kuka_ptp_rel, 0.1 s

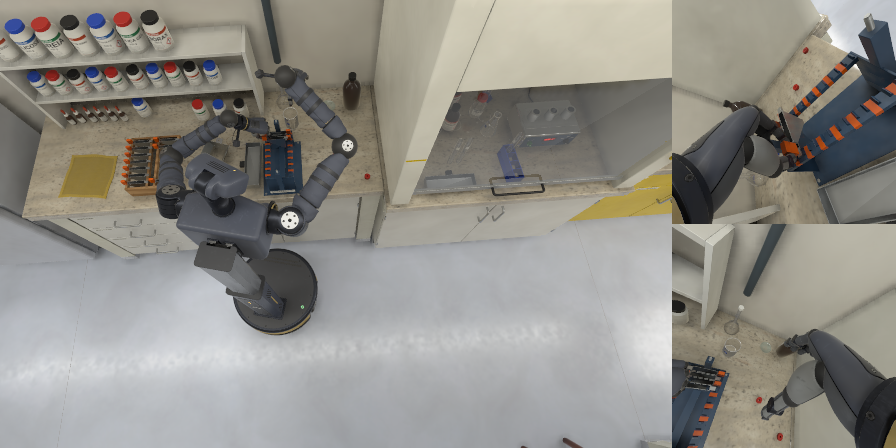R joints 106 28 -69 85 -109 98 -128, 599 -118 478, 0 0 -100, 100 0 0, 96, tips 15 -12 123, 21 106 124, 4 106 125, -13 107 122, -28 104 102. L joints 57 31 -54 104 66 -71 -20, 542 41 202, 23 1 -97, -26 97 -5, 9, tips 15 -28 124, 15 -60 126, 6 -44 64, -10 -42 58, -22 -42 52. Torso joints 838. Base. Camera -382 -475 1690, 35 7 -93, 18 -98 -1

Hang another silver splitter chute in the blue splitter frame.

L: PTP_REL {A1 -0.69, A2 -0.26, A3 -0.39, A4 -0.63, A5 -0.61, A6 0.85, A7 -0.46}
L: GRIP(0.0)
